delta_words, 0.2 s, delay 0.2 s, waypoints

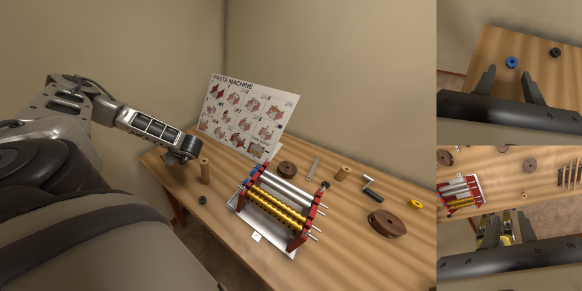R 371 55 24, 0 100 0, 77 0 -64, 31. L -197 432 418, -55 67 49, 66 0 75, 47. Base. Head 40 42. Camera 1321, 0 67 74, 100 0 0

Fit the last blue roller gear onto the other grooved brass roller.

R away 1 tipaway 0 L left 10 down 10 away 20 tipaway 0 close 1 B500500500 E500500
